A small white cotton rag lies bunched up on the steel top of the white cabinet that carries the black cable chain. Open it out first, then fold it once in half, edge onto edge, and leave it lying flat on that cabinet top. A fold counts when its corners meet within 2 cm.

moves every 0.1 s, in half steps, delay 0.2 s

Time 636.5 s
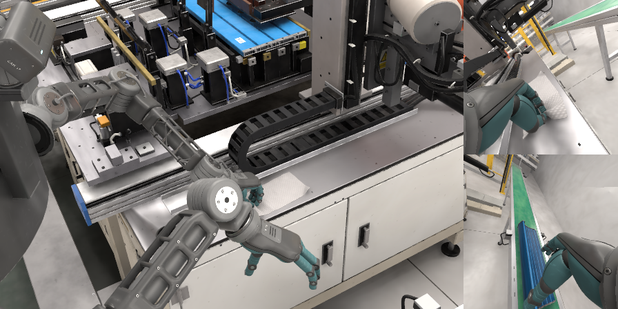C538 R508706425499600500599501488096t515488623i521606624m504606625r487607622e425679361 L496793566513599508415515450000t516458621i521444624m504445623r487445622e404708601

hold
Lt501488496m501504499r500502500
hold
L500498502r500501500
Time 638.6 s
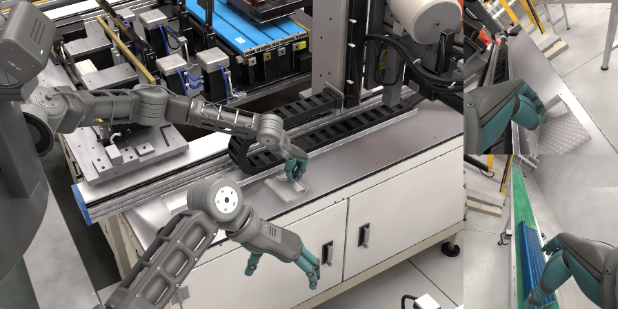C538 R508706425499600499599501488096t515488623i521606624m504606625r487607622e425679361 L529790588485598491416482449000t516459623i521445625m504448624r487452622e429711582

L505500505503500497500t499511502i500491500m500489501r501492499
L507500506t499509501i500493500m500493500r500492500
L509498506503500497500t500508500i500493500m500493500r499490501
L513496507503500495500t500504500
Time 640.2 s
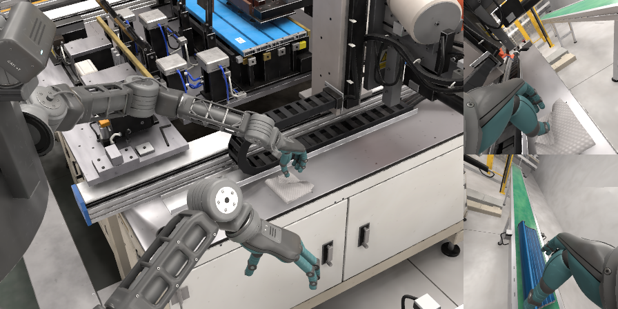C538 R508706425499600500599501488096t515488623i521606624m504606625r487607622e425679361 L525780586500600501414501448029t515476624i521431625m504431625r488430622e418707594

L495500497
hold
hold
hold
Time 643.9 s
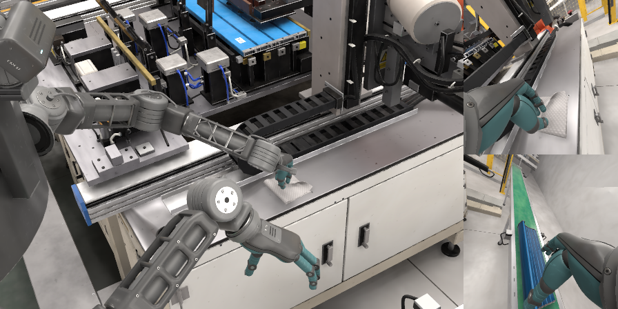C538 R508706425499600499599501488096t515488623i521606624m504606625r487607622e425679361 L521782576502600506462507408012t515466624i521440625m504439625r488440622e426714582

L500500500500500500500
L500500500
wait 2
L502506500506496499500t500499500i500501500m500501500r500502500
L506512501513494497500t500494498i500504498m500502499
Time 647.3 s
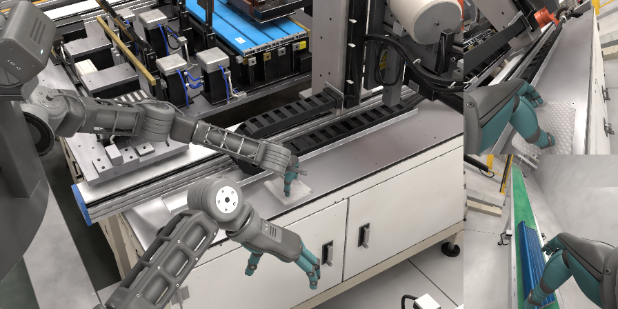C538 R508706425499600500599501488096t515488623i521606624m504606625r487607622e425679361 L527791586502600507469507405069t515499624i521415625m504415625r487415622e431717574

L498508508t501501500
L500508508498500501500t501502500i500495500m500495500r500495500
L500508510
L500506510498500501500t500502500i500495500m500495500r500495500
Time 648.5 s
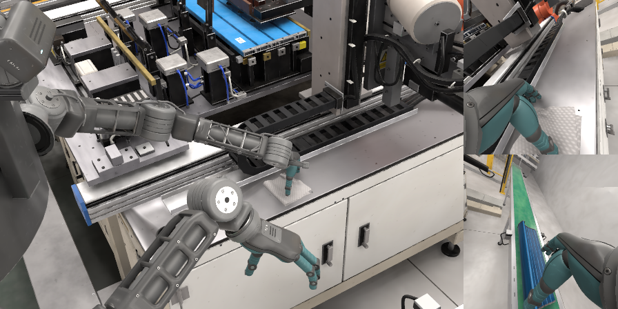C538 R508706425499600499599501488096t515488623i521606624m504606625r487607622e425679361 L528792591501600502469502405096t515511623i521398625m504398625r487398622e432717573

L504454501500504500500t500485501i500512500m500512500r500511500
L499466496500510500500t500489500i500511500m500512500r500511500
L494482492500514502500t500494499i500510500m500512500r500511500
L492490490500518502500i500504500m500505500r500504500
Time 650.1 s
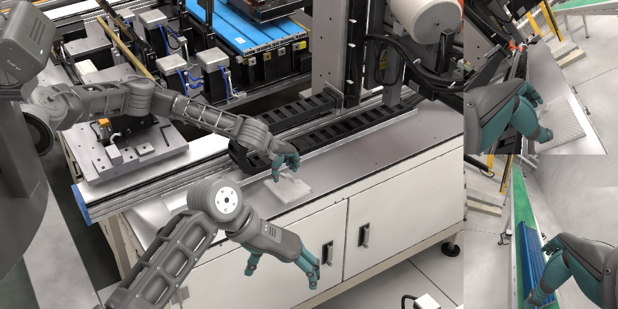C538 R508706425499600500599501488096t515488623i521606624m504606625r487607622e425679361 L521778583500600500421500439059t515490625i521416625m504416625r487415622e416707595

hold
hold
hold
hold
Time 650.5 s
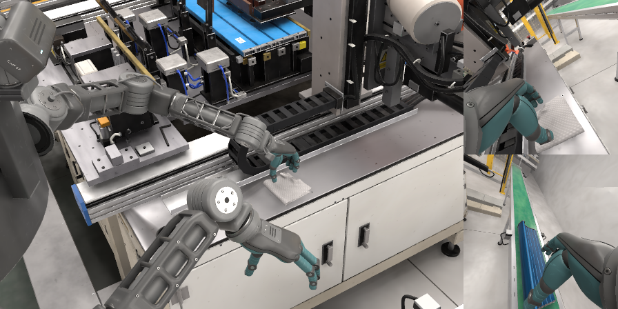C538 R508706425499600500599501488096t515488623i521606624m504606625r487607622e425679361 L521778582500600500419500442060t515491625i521415626m504416625r487415622e416707595

L483500492500502500500t500490500i500511500m500505500r500511500
L465498484500504500500e481482520
L446496475500508500500t500496500i500504500m500505500r500505499
L442494474500508500500t500497500i500502500m500505500r500502499
L452496477500508502500t500501500m500502500
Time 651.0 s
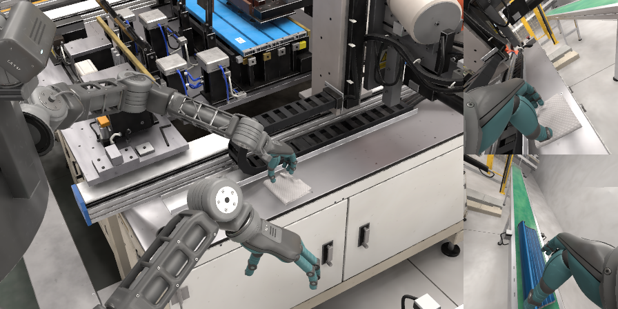C538 R508706425499600500599501488096t515488623i521606624m504606625r487607622e425679361 L516778580500600500418500443045t515483625i521425626m504420625r487424622e412704598

L467498484t500495499i500505499
L483498492t500499500i500501500m500501500
L493500496500502500500t500493499i500503499m500503499
Lt499500500i500499500m500503500
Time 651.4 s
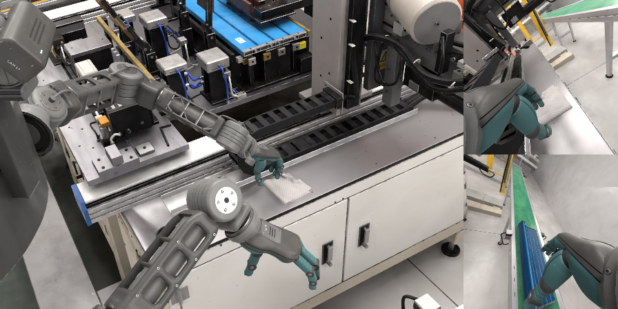C538 R508706425499600500599501488096t515488623i521606624m504606625r487607622e425679361 L507777576500600500415500447041t515481624i521427625m504423625r487425621e408702602

Li500499500
Lt500503500
hold
hold
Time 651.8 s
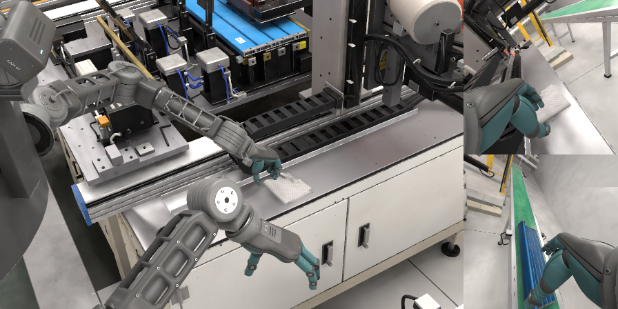C538 R508706425499600499599501488096t515488623i521606624m504606625r487607622e425679361 L507777576500600500415500448039t515480624i521426625m504426625r487425621e408702602

L514508520503492497500t500488500i500512500m500512500r500511500
L528516537506486493500
L541522555506480491500t500492500i500505500m500504500r500508500
L544524558507480489500t500495499i500503499m500502499r500505500
L534530549507486489500t500498500i500502500m500502500
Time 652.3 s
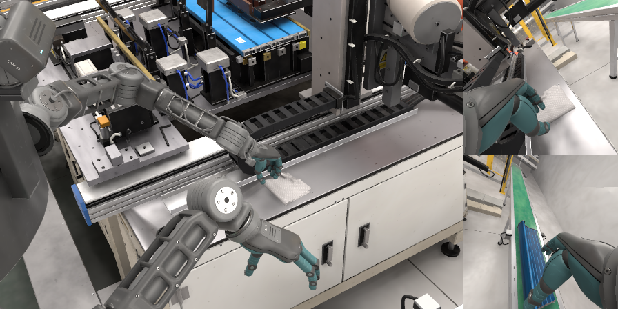C538 R508706425499600499599501488096t515488623i521606624m504606625r487607622e425679361 L511779581502600503418503442019t515471624i521436626m504436626r487434621e410704600

L521534532506494491500t500497499i500504499m500503499
L509538516505500495500t501491497i499507498m500504499
L506540510t500499500i500501500m500501500
L503538505502500499500t500495499i500502500m500502500
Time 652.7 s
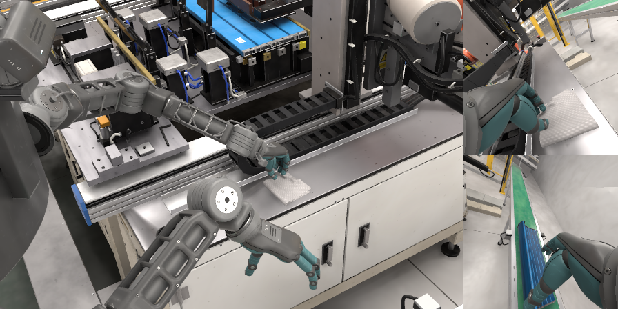C538 R508706425499600499599501488096t515488623i521606624m504606625r487607622e425679361 L517785589508599507424511436014t515467624i521439625m504438625r487438621e412709596

L501532502t500494498i500503499
L501520502498500501500t500496499i500501499m500500499r500499500
L505508505495500505500t500507501i500494500m500496500r500496500
L509500506494500507500t499514503i500490502m500493501r500495500
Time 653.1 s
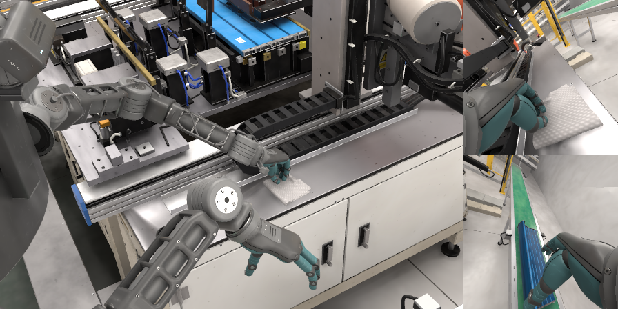C538 R508706425499600499599501488096t515488623i521606624m504606625r487607622e425679361 L518792590509599508424512436003t516460622i521443624m504440625r487438621e413712594

L509502506497500505500t499515503i500490502m500492501r500494500
L505504505497500505500t499516502i500493501m500494501r500495500
L503506505t500515501i500495500m500495500r500495500
L503506505497500503500t500516501i500495500m500495500r500496500
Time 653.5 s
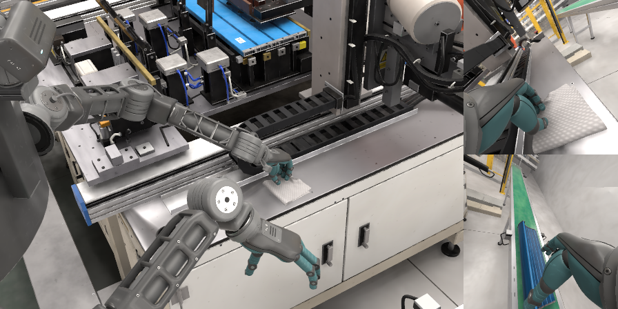C538 R508706425499600500599501488096t515488623i521606624m504606625r487607622e425679361 L520792592505600505423507436021t515469623i521433625m504432625r487432621e415712593

L503506503497500503500t500516501i500493500m500495500r500496500
L503506503t500516501i500490501m500493501r500496500
L503508503t500515500i500491500m500491501r500494500
L503508503t501512499i500496500
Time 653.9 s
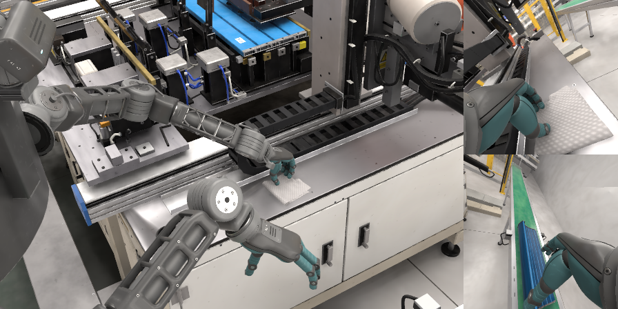C538 R508706425499600500599501488096t515488623i521606624m504606625r487607622e425679361 L521792593503600503423504436040t515482624i521427625m504428625r487426621e417712592

L503508503t501510499i500497500m500495500r500494500
L503506505500500500500m500498500
L503506503t501506500i500496500m500496500r500495500
L505506503500500500500t501503501
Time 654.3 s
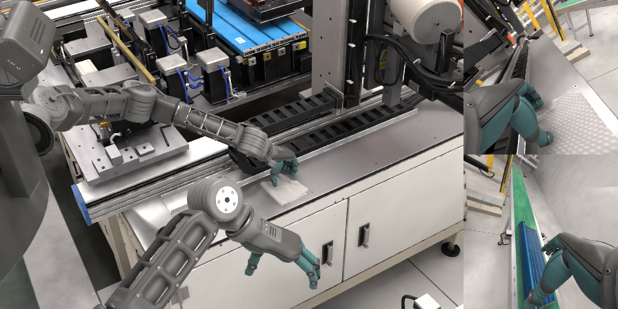C538 R508706425499600500599501488096t515488623i521606624m504606625r487607622e425679361 L522792594502600502423503436061t515495623i521420625m504419626r487420621e418712591

L505506505t501503501i500495500m500495500r500495500
L505506505500500500500t501500501i500496500
L503506503t501501500i500495500m500495500r500495500
L503506503t501498500i500496500
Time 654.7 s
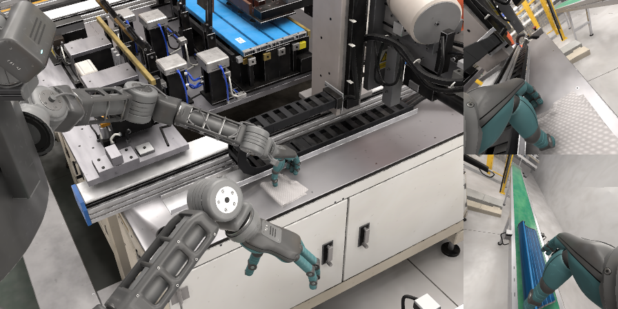C538 R508706425499600500599501488096t515488623i521606624m504606625r487607622e425679361 L524792595502600502423502436071t515501624i521415626m504415626r487414621e419712590

L505500503t501496501
L505482503t501495501
L506462499t500492501i500504500m500505500r500505500e504480511
L498450489500502500500t499489500
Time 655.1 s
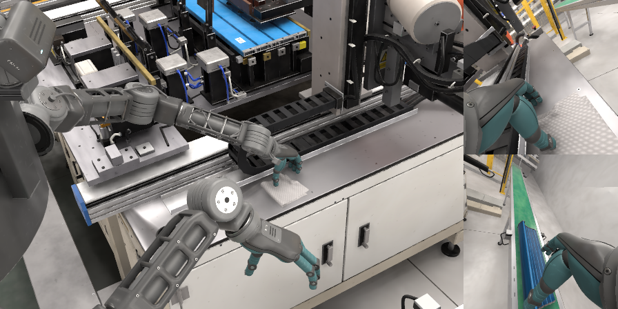C538 R508706425499600499599501488096t515488623i521606624m504606625r487607622e425679361 L525791596501600501423502436073t516500624i521411626m504411626r487411621e419712590

L483454476500506502500i500504500m500505500r500505500
L461464454500510502500t500497500i500504500m500504500r500503500
L443470437500512502500t500501500i500501500m500501500
L434472429498514501500t500496500i500503500m500502500
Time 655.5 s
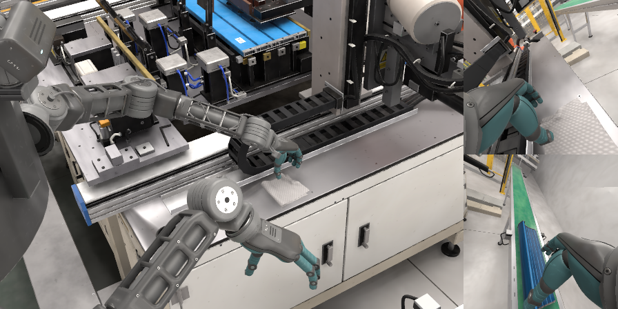C538 R508706425499600500599501488096t515488623i521606624m504606625r487607622e425679361 L523783593501600502422502438059t515490625i521415626m504416626r487416621e416707595

L438474432498514501500t500498500
L453480446498510501500t500495500i500504500m500503500
L467486464498506501500t500500499i500501500m500500499
L484494482t500501500i500499500m500499500
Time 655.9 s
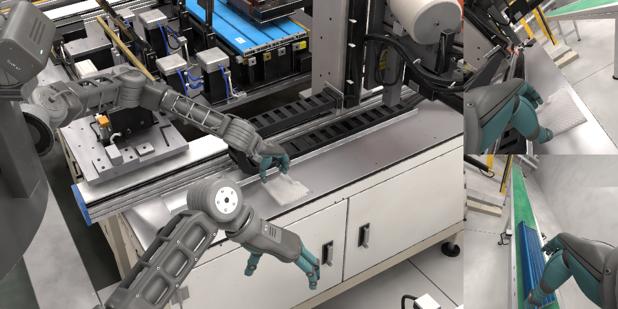C538 R508706425499600500599501488096t515488623i521606624m504606625r487607622e425679361 L510778579501600501416501445054t515488625i521418626m504418626r487417621e409703601

L493498494500502502500m500499500
Lt500501500i500499500
hold
L500500500
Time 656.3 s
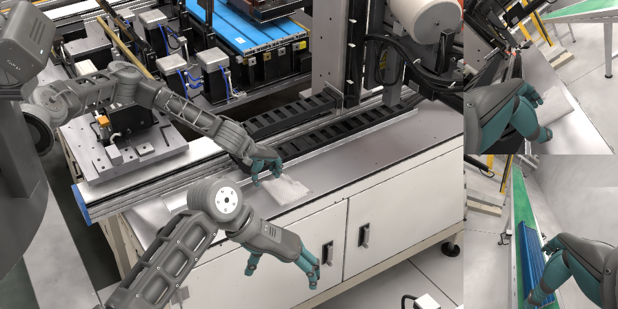C538 R508706425499600500599501488096t515488623i521606624m504606625r487607622e425679361 L507776576500600500415500447055t515489625i521418626m504418625r487417621e408702602

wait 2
L506502501502508500500t500512500i500488500m500488500r500489500
L511504505506516499500i500487500m500487500r500488500
L517504508510524500500t500510500
L521506509512528501500
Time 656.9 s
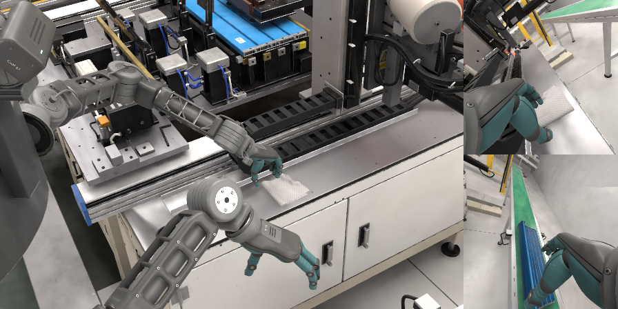C538 R508706425499600499599501488096t515488623i521606624m504606625r487607622e425679361 L508777576499600501413500450067t515494625i521412626m504412626r487411622e408702602

L522506509514532501500
L522508509514534501500
L522506509514534501500
L522506509514532501500
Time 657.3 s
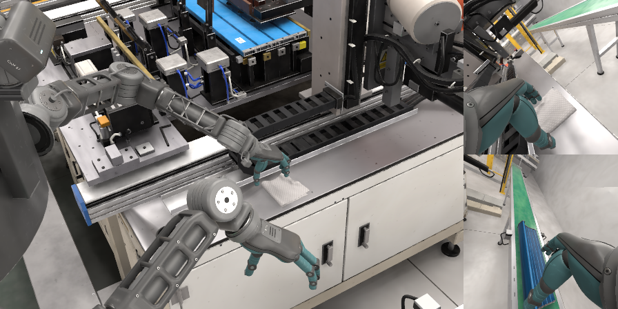C538 R508706425499600499599501488096t515488623i521606624m504606625r487607622e425679361 L512778578500599510405503468080t515501624i521405626m504405625r487405621e409702601

L522506511514532501500
L522508511514532501500
L522508511512532501500
L522506509512532501500
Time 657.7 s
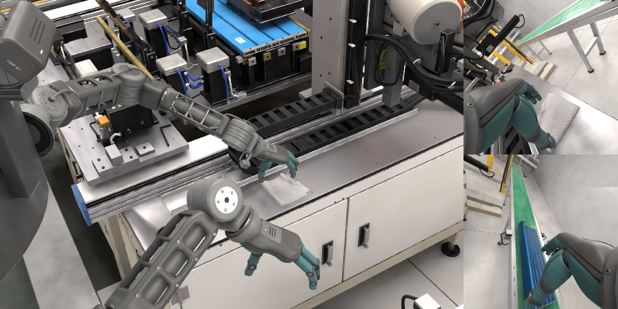C538 R508706425499600499599501488096t515488623i521606624m504606625r487607622e425679361 L516779581502598520400504491080t515501624i521405626m504405625r487405621e411703600

L521506509512532501500
L519506508512530501500
L513506507512526501500
L511508507510522500500e511494496
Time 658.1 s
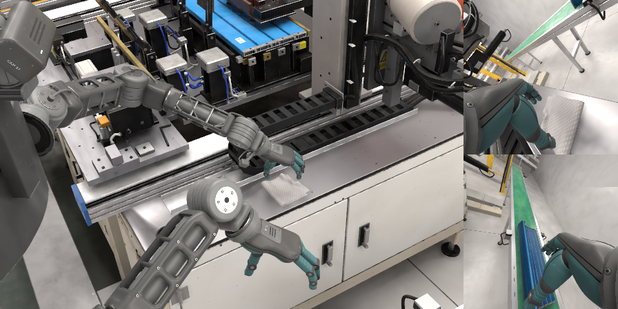C538 R508706425499600499599501488096t515488623i521606624m504606625r487607622e425679361 L521780583507596527401503514080t515501624i521405626m504405625r487405621e413703599

L515516508508518500500
L522526511506514499500
L521532509504508501500
L515532508
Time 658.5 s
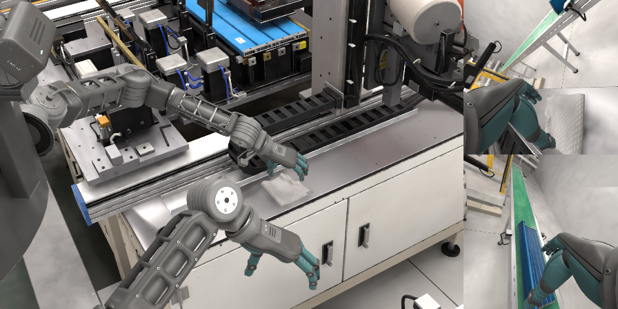C538 R508706425499600499599501488096t515488623i521606624m504606625r487607622e425679361 L524783585511594532404501528080t515501624i521405626m504405625r487405621e416704597

L509522504
L503512503
hold
hold
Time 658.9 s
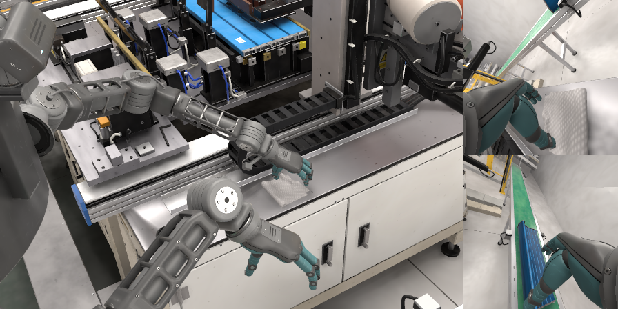C538 R508706425499600499599501488096t515488623i521606624m504606625r487607622e425679361 L527788586511594533405500530080t515501624i521405626m504405625r487405621e418706594

hold
L502508499
L503518497
L503524495
L503522495t500502500i500498500m500498500r500498500
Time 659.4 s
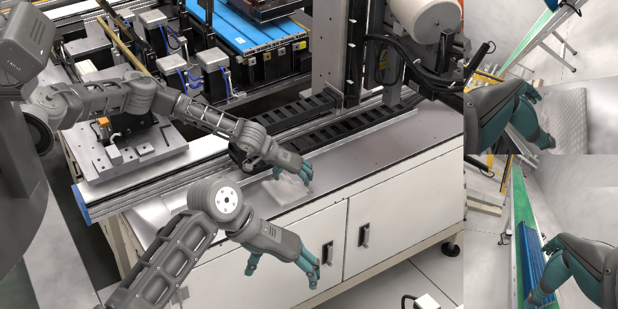C538 R508706425499600500599501488096t515488623i521606624m504606625r487607622e425679361 L527789586511594533405501530080t515501624i521405626m504405625r487405621e419707593

L503514495500504500500
L503506497500508500500t500504500i500496500m500496500r500496500
L501506494500510502500i501496500
L500504492500510502500t500505500i501495500m500496500r500496500
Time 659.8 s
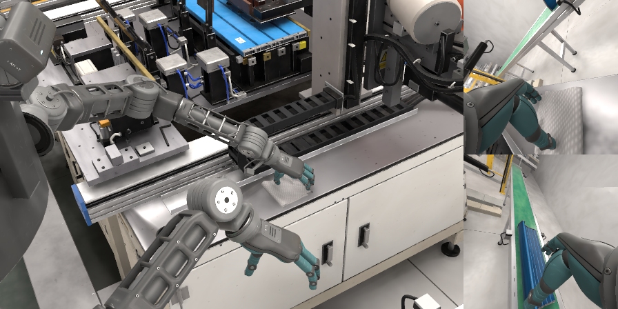C538 R508706425499600500599501488096t515488623i521606624m504606625r487607622e425679361 L528792585512594533405501532084t515503624i520404626m504404625r487404622e420708592

L500504492500510502500i502496500
L499504494501510502500t501503500
hold
L499500496t501500500i501499500r500503500
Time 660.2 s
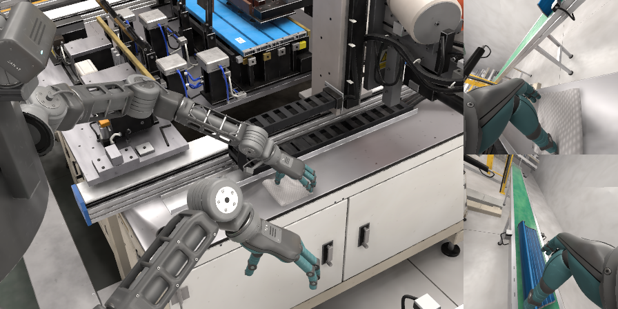C538 R508706425499600500599501488096t515488623i521606624m504606625r487607622e425679361 L529792584514594531408501538094t514508624i521398625m504399625r487399622e420708592

L495480495t500492502i500503501m500502500r500504500
L491460494t500485503i500507502m500504500
L489452495498496500500t500482503i500509502m500505500
L486464497496492499500m500504500
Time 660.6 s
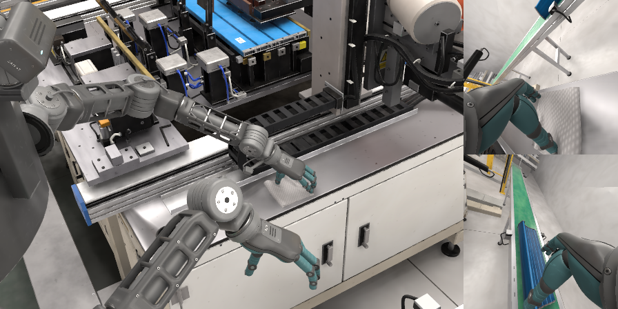C538 R508706425499600499599501488096t515488623i521606624m504606625r487607622e425679361 L528789583514594532408500540085t515501626i521400626m504401625r487403622e419706593

L487480495494484501500t500503497i500503498m500509500r500511500
L489490495492480500500t500505497i500504498m500511500r500512500
L489492495490476500500t500504497i500504498m500505500r500505500
L484492496490474500500t500496499m500505500r500503500
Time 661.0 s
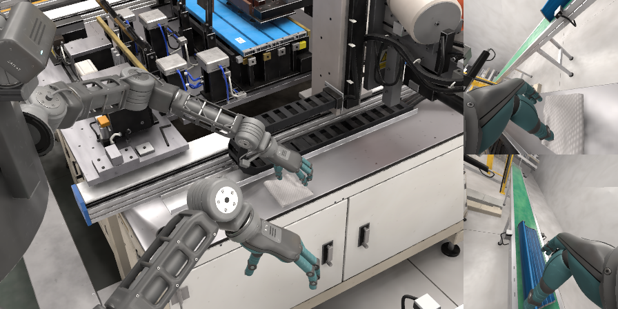C538 R508706425499600500599501488096t515488623i521606624m504606625r487607622e425679361 L525783582512595530406501533069t515493626i521408627m504409625r487409622e416704596

L481490494488470499500i500503500
L477490493488468499500t500497500i500504500
L475490492488466499500t500495500i500505500
L475490492488466499500t500499500i500502500
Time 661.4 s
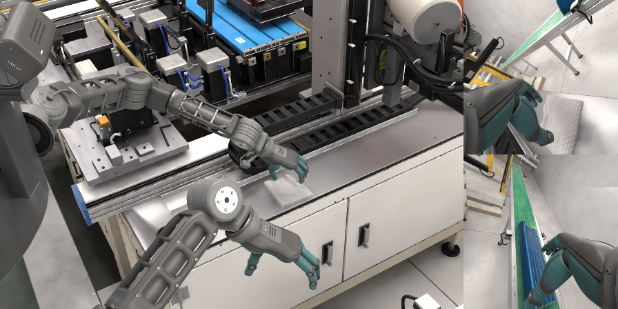C538 R508706425499600500599501488096t515488623i521606624m504606625r487607622e425679361 L522782581507597524401504514062t515491624i521412625m504415626r487414622e413704598

L475490492488466499500t500501500
L475490494488466499500t500502500
L475490494488466499500e492490508
L477490493486466499500
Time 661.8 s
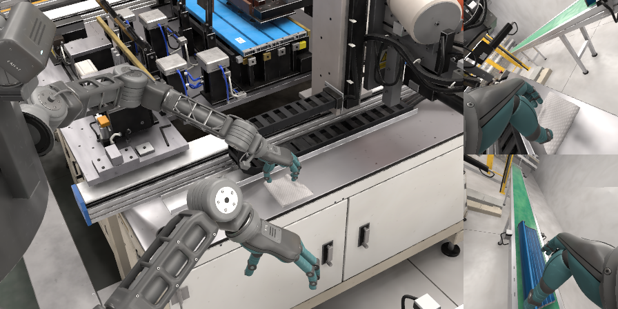C538 R508706425499600500599501488096t515488623i521606624m504606625r487607622e425679361 L517780579503598517401505490059t515490624i521416625m504416626r487415622e411703600

L477488493486466499500
L475490494487466501500
L475490494487468501500
L477492493488470499500
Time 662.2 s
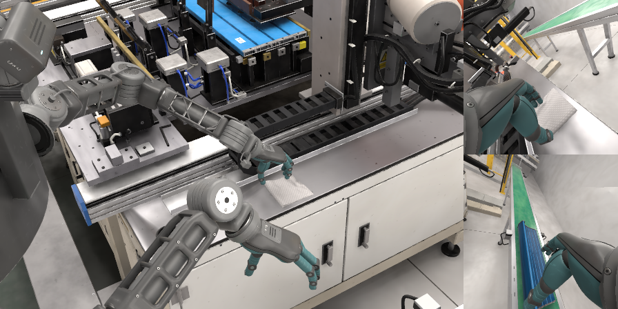C538 R508706425499600500599501488096t515488623i521606624m504606625r487607622e425679361 L512778578501600508406504467060t515491624i521415625m504416626r487415622e409702601

L483494494492476500500
L488496497494484501500
hold
L498498500498496500500
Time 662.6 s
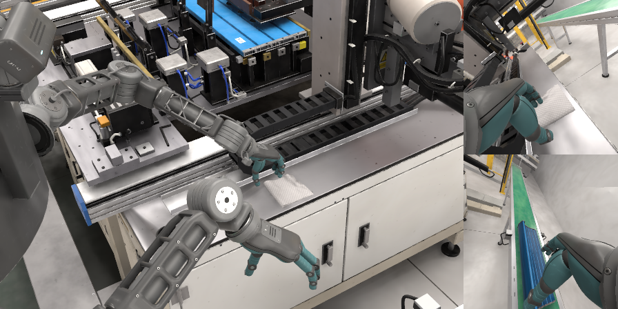C538 R508706425499600500599501488096t515488623i521606624m504606625r487607622e425679361 L507776576500600502414500449060t515491624i521415625m504416626r487415622e408701602

hold
hold
L500500500
hold
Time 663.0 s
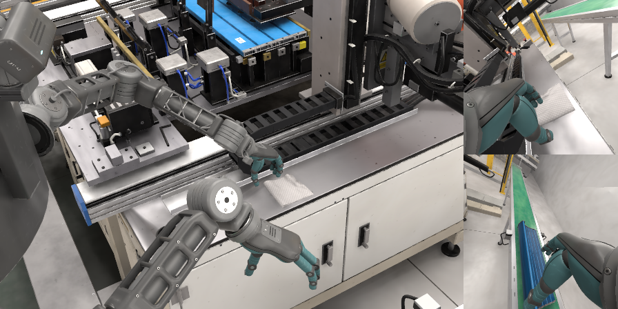C538 R508706425499600499599501488096t515488623i521606624m504606625r487607622e425679361 L507776576500600500415500447060t515491624i521415625m504416626r487415622e408701602

hold
L484482490500504500500t500508500i500493500m500492500r500493500
L466462478500506500500
L448440467500508500500t500506500
L441434462500508500500
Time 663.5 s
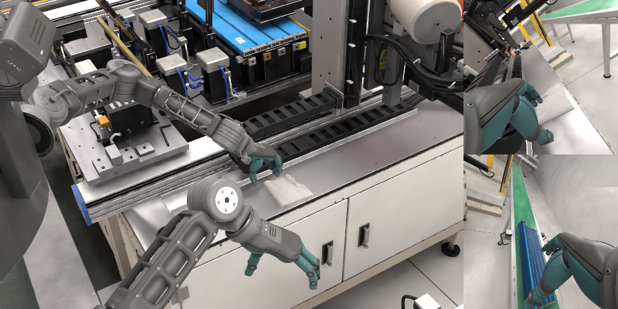C538 R508706425499600499599501488096t515488623i521606624m504606625r487607622e425679361 L504772574500600500414500449071t515496625i521410625m504410626r487409622e405699604

L450442468500508500500
L466462478
L482482488500502502500
L493492494
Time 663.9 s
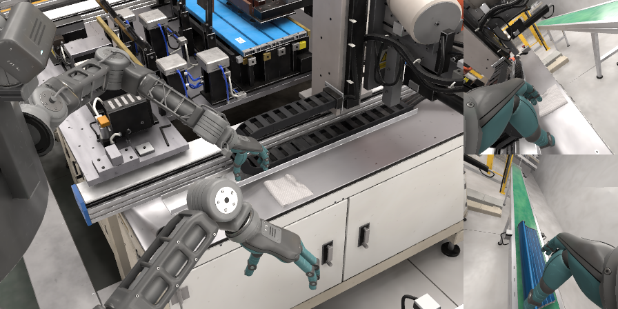C538 R508706425499600500599501488096t515488623i521606624m504606625r487607622e425679361 L494762568500600501412501453075t515498625i521409625m504408626r487408622e400692608

hold
hold
hold
hold
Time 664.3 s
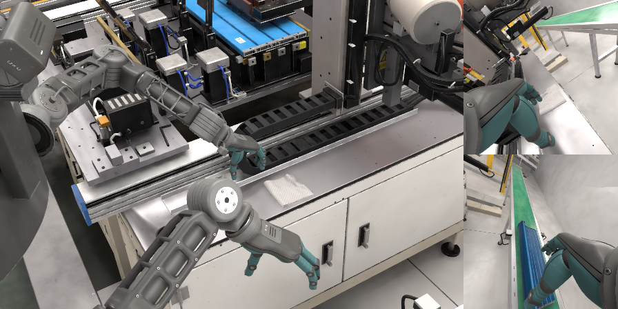C538 R508706425499600500599501488096t515488623i521606624m504606625r487607622e425679361 L493761567500600500412500453075t515498625i521409625m504408626r487408622e399691608

hold
hold
hold
hold
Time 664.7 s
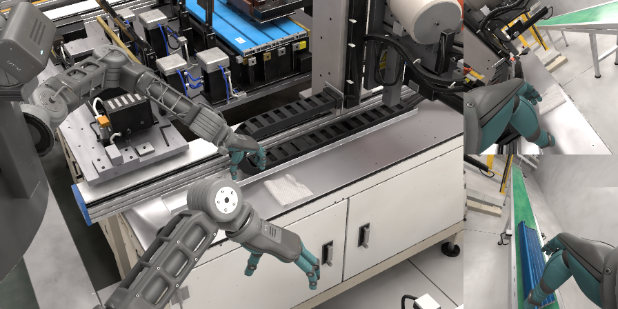C538 R508706425499600499599501488096t515488623i521606624m504606625r487607622e425679361 L493761567500600500412500453075t515498625i521409625m504408625r487408622e399691608

hold
hold
hold
hold
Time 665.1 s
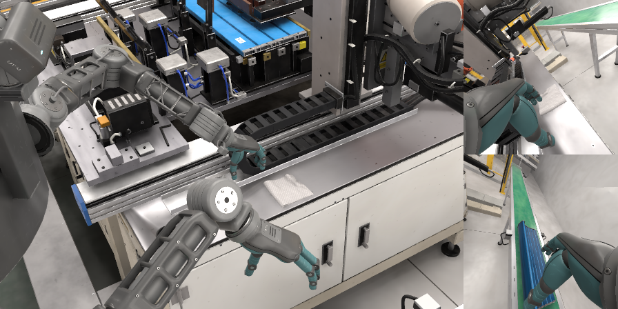C538 R508706425499600499599501488096t515488623i521606624m504606625r487607622e425679361 L493761567500600500412500453075t515498625i521409625m504408625r487408622e399691608

done
